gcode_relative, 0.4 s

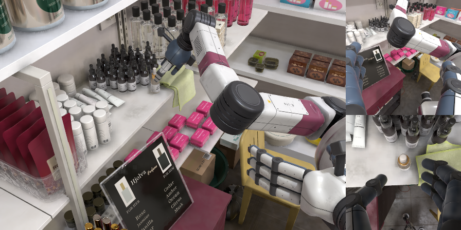R 541 -595 91, 38 -37 -85, -70 -72 0, 56, tips 0 -36 145, 23 37 147, 0 37 147, -23 37 147. L 461 33 284, -3 -97 -25, -100 4 -3, 126, tips 0 76 145, 23 -74 147, 0 -74 147, -23 -74 147. Camera 779 403 737, -20 -75 -63, -96 27 -1

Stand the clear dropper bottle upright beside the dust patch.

T1 G91 G1 X20.7 Y-17.9 Z-31.0 A1.3 B1.2 C-0.1 S54.2
T1 M100 (thumb) 0.0 -0.2 -0.2
